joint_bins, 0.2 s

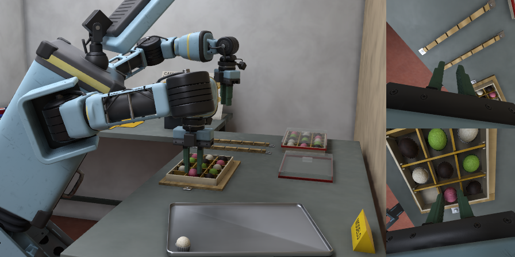R joints 138 33 -104 122 -80 79 20, 409 -111 43, 0 -1 -100, 91 -40 0, 26. L joints 151 40 -113 76 -67 93 53, 590 304 172, 0 0 -100, 35 -94 0, 25. Torso joints 346. Base. Camera 221 -1430 458, 14 97 -22, 99 -14 1

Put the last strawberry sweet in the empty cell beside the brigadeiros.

126 128 127 128 126 127 129 58 128 128 128 128 128 128 128 59 128 128 128 128
